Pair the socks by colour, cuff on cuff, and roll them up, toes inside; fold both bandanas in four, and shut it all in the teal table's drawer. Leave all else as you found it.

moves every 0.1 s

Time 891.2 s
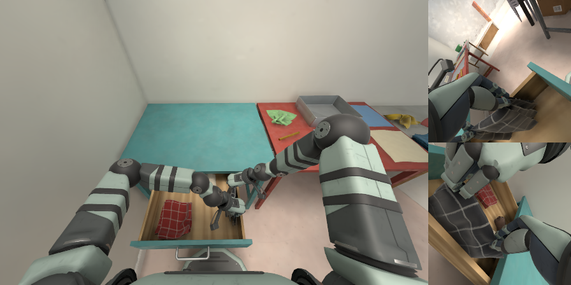C548 R524669326501598520400501501000t512531606i517544606m503543606r490539602e568556304 L523668297500600499400500493000t513469606i520458605m503460604r490462602e433597304 E500548

R503511499 L503511499e503510497
R498511499 L498512499e498512495
R491509499 L492509499
R486505499501500500500 L487505499
R484503499 L485503498
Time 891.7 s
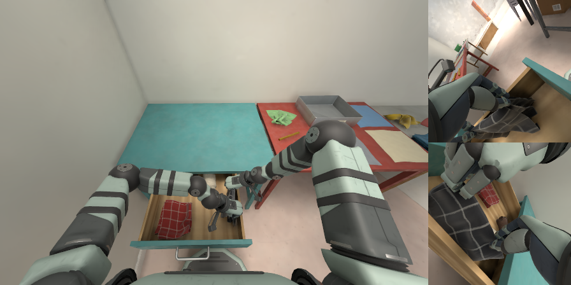C548 R521674326501598521400501501000t512531606i517544606m503543606r490539602e566561305 L520673297500600500400500493000t513469606i520458605m503460604r490462602e431601302 E500548

R485503499 L485504499
R485504499 L486504499
R486504499e494507502 L486504499
R487504499 L487504499
R488505499 L488505498
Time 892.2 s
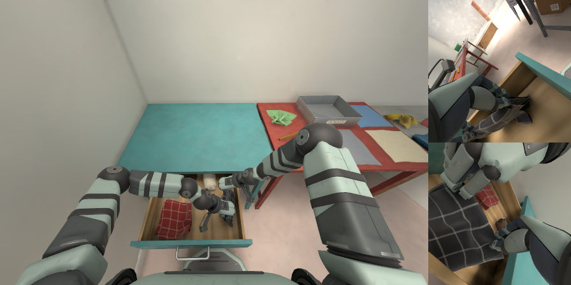C548 R513676326501598521400501501000t512531606i517544606m503543606r490539602e562564307 L513675297500600500400500493000t513469606i520458605m503460604r490462602e424601300 E500548

R488506499 L489506498
R489506499 L489506499
R489505500 L489505500
R489505500 L489505499
R489506499 L489506499
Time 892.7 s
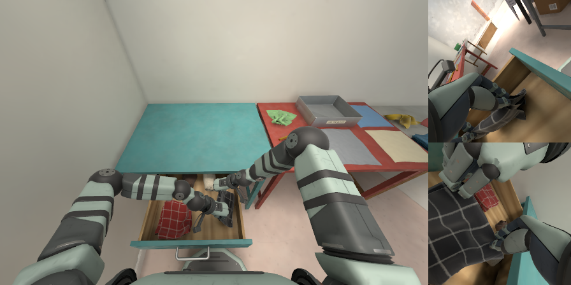C548 R507680327501598521400501500000t512531606i517544606m503543606r490539602e557568308 L506679297500600500400500493000t513469606i520458605m503460604r490462602e419602298 E500548

R489506499 L489506499
R489506499 L489507499e491505493
R490507499 L491508499
R491508499 L491509499
R491509499 L491508499
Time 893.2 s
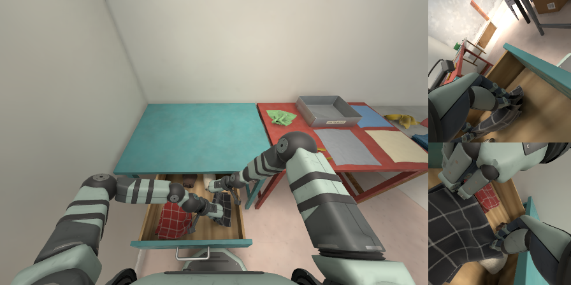C548 R502684327501598521400501500000t512531606i517544606m503543606r490539602e553573308 L501684297500600500400500494000t513469606i520458605m503460604r490462602e414604295 E500548

R491509499 L491508499
R492508500500500501500 L492508499
R495504499 L495505499
R498500499
hold
hold
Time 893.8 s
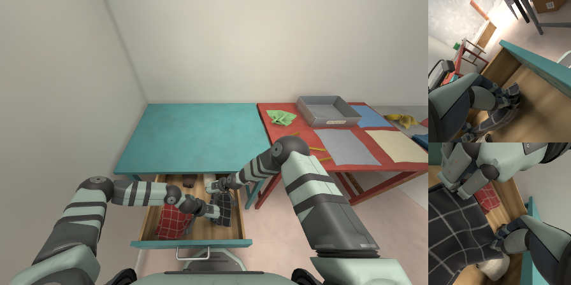C548 R498687327500598521400500500000t512531606i517544606m503543606r490539602e551576308 L498686297500600500400500493000t513469606i520458605m503460604r490462602e412605293 E500548

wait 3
R501500500
hold
hold
R500499500
hold
R500500499 L499500499
R497503499500500499500 L497503499499500499500
R493506499499500498500 L494507499499500498500
